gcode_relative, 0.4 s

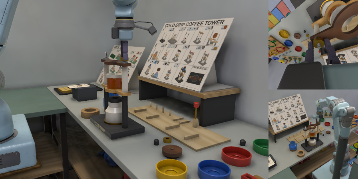R 484 -119 1083, 0 0 -100, 29 96 0, 28. Camera 115 -840 1146, 48 85 -21, 87 -49 0

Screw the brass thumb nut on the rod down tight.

G91 G1 X-0.5 Y-0.5 Z1.0 A0.2 B0.2 C-0.1 S38.0
